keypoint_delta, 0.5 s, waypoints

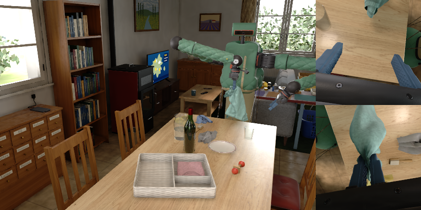R 591 479 1989, 0 100 0, -34 0 -94, 8. L 842 596 1867, -56 79 26, 43 0 90, 90. Base. Camera 811, 0 30 95, 100 0 0

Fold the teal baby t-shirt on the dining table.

R498502483468500483483497489 L500500500 B500500500
